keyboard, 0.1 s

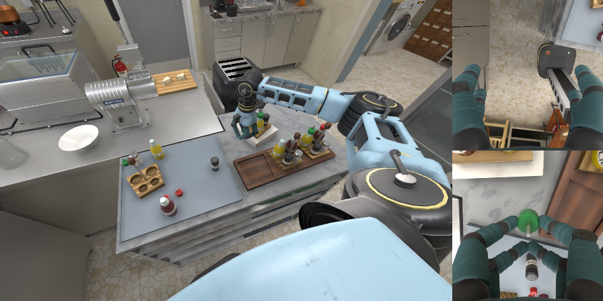R 69 493 465, -1 100 1, 60 2 -80, 21, tips 18 -17 130, 19 20 131, -19 6 127, -19 -6 127. L -463 256 9, 0 100 0, 87 0 50, 112, tips 19 66 131, 19 -66 131, -19 -66 131, -19 66 131. Base. Head -30 52. Camera 612, 0 79 61, 100 0 0

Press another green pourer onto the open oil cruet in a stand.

R> d23 r10 s7 e7 x15
